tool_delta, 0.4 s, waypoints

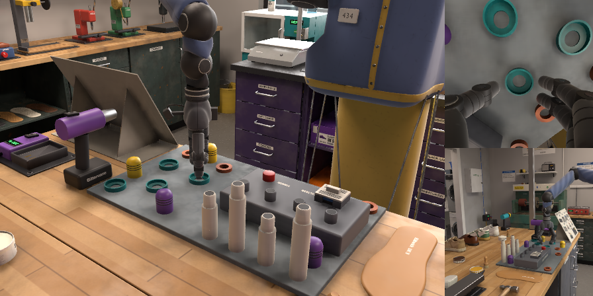R -60 485 1029, 0 100 0, -5 0 100, 61, tips 0 -42 177, 15 40 178, -15 41 178. Base. Camera 1428, 0 39 92, 100 0 0

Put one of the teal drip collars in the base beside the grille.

R500500529500500500499t500501500i500501500m500499501 B500500500
